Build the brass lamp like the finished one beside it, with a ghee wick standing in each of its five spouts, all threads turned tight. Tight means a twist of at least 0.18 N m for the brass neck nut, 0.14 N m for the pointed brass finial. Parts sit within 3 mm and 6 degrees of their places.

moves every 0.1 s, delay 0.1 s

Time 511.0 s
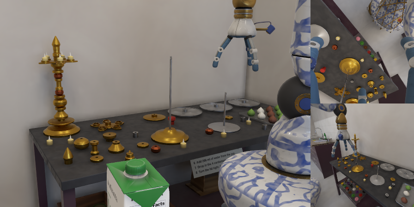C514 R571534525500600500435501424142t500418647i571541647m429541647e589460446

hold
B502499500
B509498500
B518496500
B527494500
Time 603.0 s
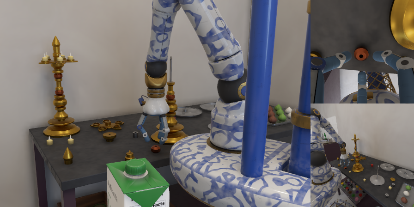C514 R500599522501600500600499509045t500469646i526516647m474515647e516470476

R499517500e480513502
R500514500t500502500i497498500m503498500e483511500
R500509500t500508500i492495500m505497500e489508499
R500504500t500511501i495497500m505497500e494505498
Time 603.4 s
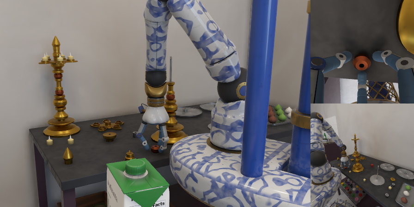C514 R500606523500600500600500509042t500471646i525515647m475514647e508475478

R500501500t500504501i495497500m505497500
Rt500504500i496497500m505497500
Rt500503498i495497498m504498498
Rt500508496i491495495m509495495
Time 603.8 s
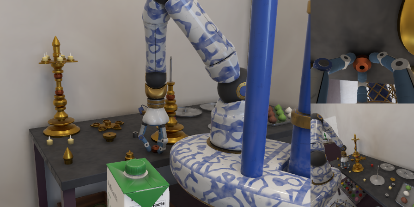C514 R500607523500600500600500509029t500478647i520511647m480511647e506477478

Rt500510495i488493493m512493493
Rt500510496i488493494
Ri488493494m513493494
hold
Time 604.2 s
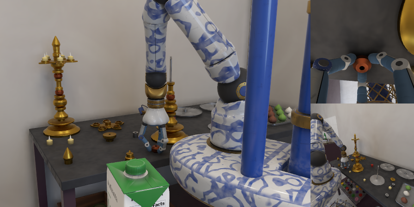C514 R500607523500600500600500509027t500479646i518510646m480511646e506477478

R500498500t500510496
R501489500
R501478501500501500500
R505465505500502500500
R509454510500503500500
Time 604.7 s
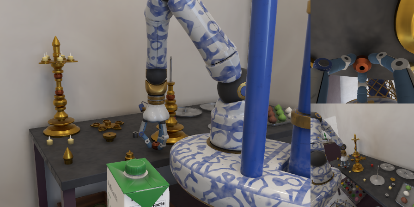C514 R500602523500600500600500509027t500479646i518510646m480511646e509474475

R513445513500504500500
R515440515500505499500
R517438516500505499500m512492494
R516438517500505499500e519496478
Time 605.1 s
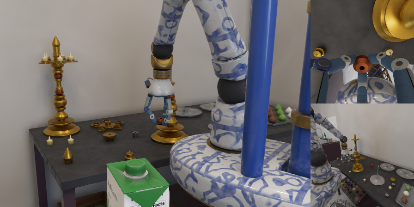C514 R506580528499600500600501503027t500479646i518510646m480511646e527466468

R516437517500505499500e504503477
R516437517500505499500e498504483
R517437517500505499500
R516438517500505499500
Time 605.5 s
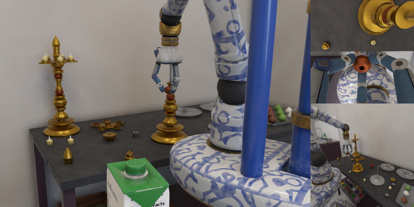C514 R513553535499600500600501496027t500479646i518510646m480511646e532466459

R514441517500505499500
R512446518500505499500
R503461525500504499500
R494477532500504499500e517490539
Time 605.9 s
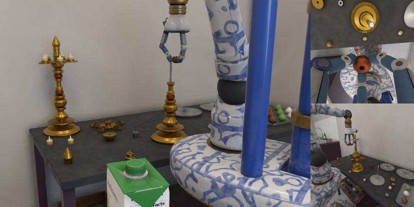C514 R519528542500600500599500488027t500479646i518510646m480511646e533465461

R491489532500503500500e522491540
R491495524500502501500e526494534
R494498513
hold
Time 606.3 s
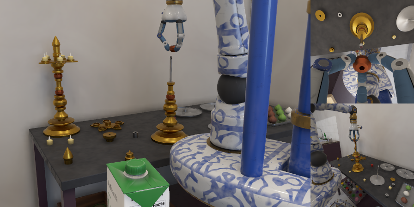C514 R517522554501600499599499483027t500479646i518510646m480511646e543461477

hold
hold
R498502505e524498517
R496505510499500501500e547500537
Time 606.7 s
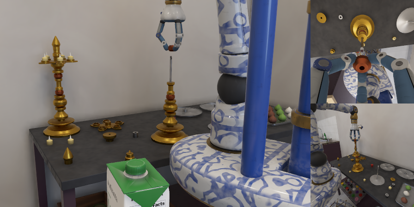C514 R516522555500600500599500483027t500479646i518510646m480511646e545461479

R498508510e537502533
R499507504
R498509499
R500511500
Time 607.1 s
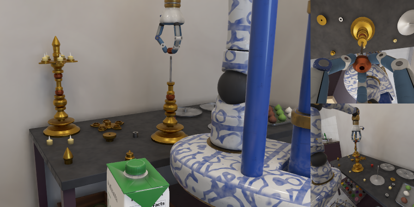C514 R515525558499600499599500483027t500479646i518510646m480511646e559461490

R501515501
R499521500
R499532500
R500539500i488494495m512491494e511504514
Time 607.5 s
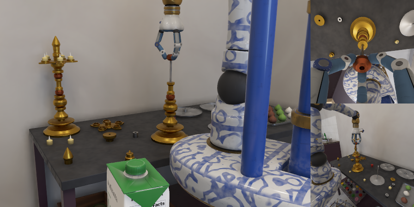C514 R515532558499600499599501483027t500479646i518510646m480511646e560461491

R500536500
R500528500
R500519500
R500512500t500507497i491495496m510494496
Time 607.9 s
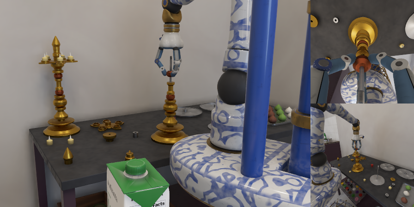C514 R515547558499600498599500483027t500479646i518511646m480510646e564463497

R500506500t500503499i497498499m503498499
R500502500t500499500i501500500m499500500
Rt500499500i501501500m499501500
R500499500t500498500i502501500m499501500
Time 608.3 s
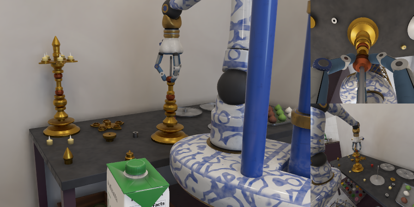C514 R515551558499600499599501483029t500478647i518511646m478511647e564463499

Rt500498500i502501500m499501500
Rt500494500i505503500m496503500
Rt500494500i506503500m495503500
Rt500495500m497503500
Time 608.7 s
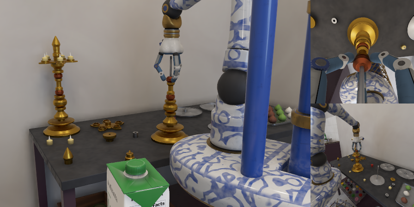C514 R515551558499600499599501483038t500473647i522513646m476513647e564463499

hold
hold
hold
R500490500
R500480500
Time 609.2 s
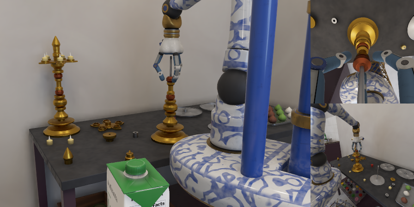C514 R515551558499600499599501483044t500470647i526515646m474515647e564463499

R502475503i501500500e498498493
R506477507t500497500i503502500m498501500e503499499
R514491516t500495500i505503500m496502500e510503511
R521508525m496502500e517508523
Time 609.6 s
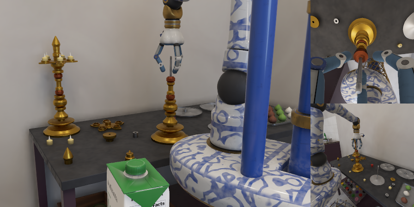C514 R516541560499600499599501483046t500469647i527515646m473516647e563462496

R528521537e522514533
R534527543e523518537
R537530546e523521537
R537530546e522523536
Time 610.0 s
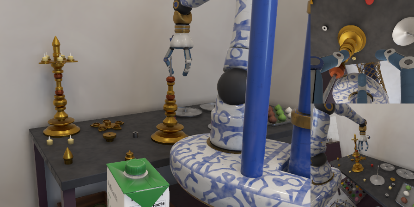C514 R528548574499600498599501483055t500465647i531518647m469517647e572468509

R537530547e520525535
R538530547502500499500e517527533
R538530547e515530532
R538530547e514532531
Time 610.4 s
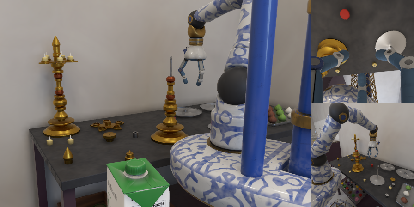C514 R544562593499600498599500483055t500465647i531518647m469518647e581479525

R539531545e512534529
R542531543e511535526
R546530538502500500500e512535522
R549530533e513534518
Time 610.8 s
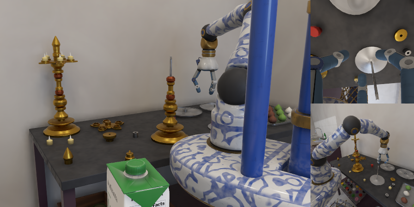C514 R561575612500600498599500483055t500465647i531518647m469518647e586495538

R549529527e512532515
R547526522e511529511
R537520515e508523508
R525513510e504516505
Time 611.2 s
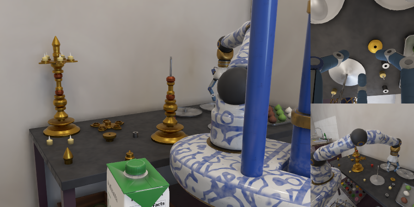C514 R582588624499600499599500483055t500465647i531518647m469518647e591509545

R512505505e502507502
R504501502e502502499
hold
hold
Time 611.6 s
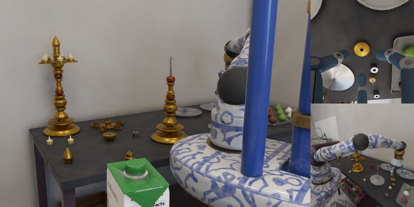C514 R589591626500600499599500483055t500465647i531518647m469518647e593514547

R500509500
R500519499
R500529498
R500533498
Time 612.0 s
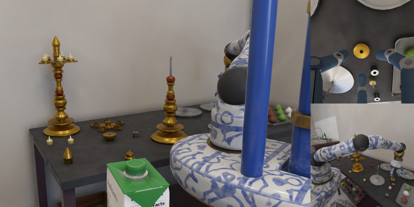C514 R589595626500600499599500483055t500465647i531518647m469518647e593515547

R500528499
R500519500t500503500i498499500m503498500
R500510500t500509500i493496500m508496500
R499505500t500512500i490494500m510494500
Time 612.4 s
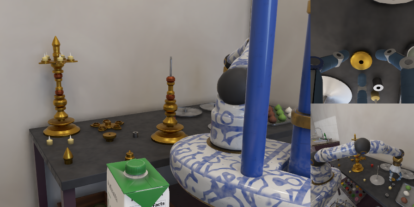C514 R589607626500600499599500483054t500465647i531518646m470517647e594520549

Rt500501499i498499499m502499499
R500502500t500502498i496498498m505497497
Rt500505497i492496496m510493495
Rt500509497i489494496m513492495
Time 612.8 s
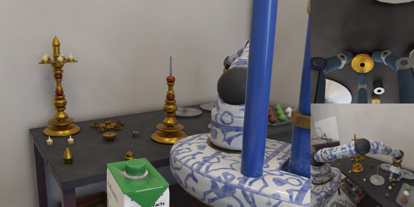C514 R589608626500600499599500483041t500472646i524514646m475515646e594521549

Rm511493496
Rt500509497m512493495
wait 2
R500490500i490494496
R499478499e502490495
